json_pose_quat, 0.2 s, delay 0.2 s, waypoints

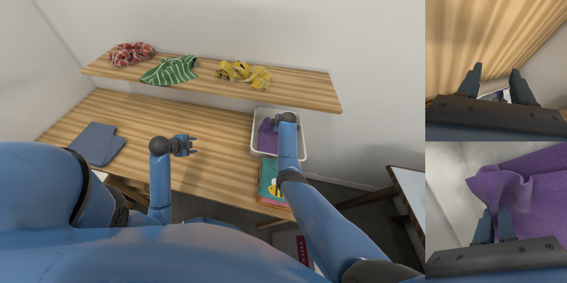R 786 -215 836, 58 0 -81, -81 0 -58, 14. L 463 206 926, 60 -28 -75, 80 26 55, 50. Base. Camera 101 18 1525, 56 14 -82, 24 -97 0
{"right": {"position": [0.786, -0.215, 0.836], "rotation": [0.214, -0.673, 0.674, -0.217], "gripper": 0.014}, "left": {"position": [0.463, 0.206, 0.926], "rotation": [0.344, 0.603, 0.714, 0.091], "gripper": 0.050}, "base": [0.000, 0.000, 0.000]}

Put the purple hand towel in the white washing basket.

{"right": {"position": [0.800, -0.216, 0.821], "rotation": [0.187, -0.681, 0.682, -0.192], "gripper": 0.011}, "left": {"position": [0.463, 0.206, 0.927]}}
